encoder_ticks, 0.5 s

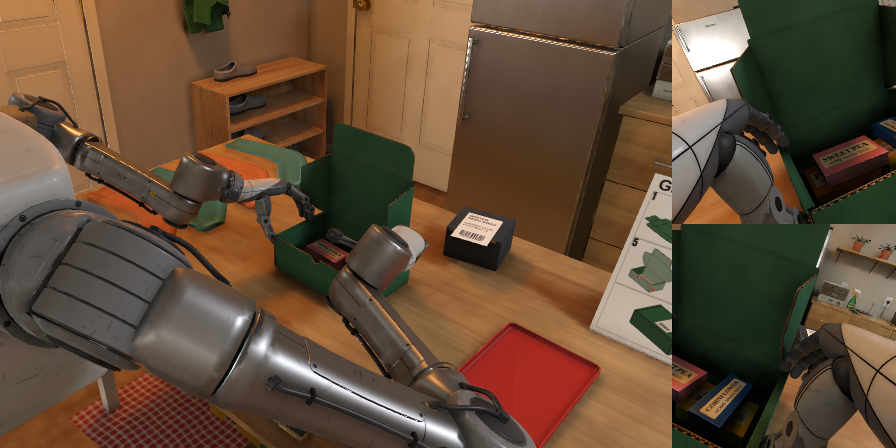R joints 36 49 -57 115 7 -52 86, 664 -127 78, 29 36 -89, 95 1 31, 75, tips 11 5 134, 24 97 135, 6 97 136, -11 97 131. L joints 52 57 -80 113 -3 -43 110, 658 113 70, 28 -38 -88, -94 7 -33, 75, tips 11 -5 134, 25 -96 135, 7 -97 135, -12 -98 132. Torso joints 738. Base. Camera -106 -634 700, 67 55 -50, 65 -76 3
2463,2606,1400,3355,2126,1453,3028,75,11,5,134,24,97,135,6,97,136,-11,97,131,2638,2694,1133,3330,2014,1556,3296,75,11,-5,134,25,-96,135,7,-97,135,-12,-98,132,738,0,0,2048

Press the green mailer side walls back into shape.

2453,2592,1397,3335,2113,1468,3025,75,11,6,134,25,95,135,6,97,136,-11,97,131,2636,2751,1147,3378,2035,1574,3290,75,11,-4,134,24,-95,136,8,-98,135,-12,-98,132,738,0,0,2048
